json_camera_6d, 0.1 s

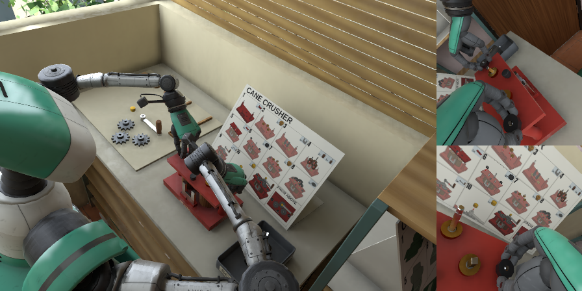R 22 131 905, -10 72 69, 85 -29 43, 22, tips 15 27 124, 24 65 126, 6 64 125, -10 43 56, -22 42 51. L -118 18 1007, -10 72 68, -59 -60 55, 21, tips 17 -28 124, 24 -63 125, 6 -65 125, -10 -43 56, -22 -42 51. Base. Camera 846, 9 -72 -68
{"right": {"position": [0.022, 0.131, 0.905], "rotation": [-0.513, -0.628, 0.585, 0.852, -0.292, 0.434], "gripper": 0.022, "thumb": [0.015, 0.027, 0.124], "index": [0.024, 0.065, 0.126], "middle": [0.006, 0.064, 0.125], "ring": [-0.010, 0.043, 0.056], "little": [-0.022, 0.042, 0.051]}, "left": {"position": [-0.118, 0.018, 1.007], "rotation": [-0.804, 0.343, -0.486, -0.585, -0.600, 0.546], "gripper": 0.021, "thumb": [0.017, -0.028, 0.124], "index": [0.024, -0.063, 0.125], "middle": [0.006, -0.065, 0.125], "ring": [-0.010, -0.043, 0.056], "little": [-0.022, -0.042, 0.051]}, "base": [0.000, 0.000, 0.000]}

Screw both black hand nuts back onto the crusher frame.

{"right": {"position": [0.023, 0.131, 0.906], "rotation": [-0.092, -0.691, 0.717, 0.991, 0.004, 0.131], "gripper": 0.007, "thumb": [0.017, 0.040, 0.121], "index": [0.022, 0.057, 0.124], "middle": [0.006, 0.059, 0.124], "ring": [-0.010, 0.044, 0.055], "little": [-0.021, 0.041, 0.052]}, "left": {"position": [-0.116, 0.017, 1.008], "rotation": [-0.979, 0.045, -0.197, -0.173, -0.685, 0.708], "gripper": 0.006, "thumb": [0.014, -0.041, 0.121], "index": [0.023, -0.057, 0.124], "middle": [0.006, -0.059, 0.123], "ring": [-0.010, -0.043, 0.056], "little": [-0.021, -0.042, 0.051]}, "base": [0.000, 0.000, 0.000]}
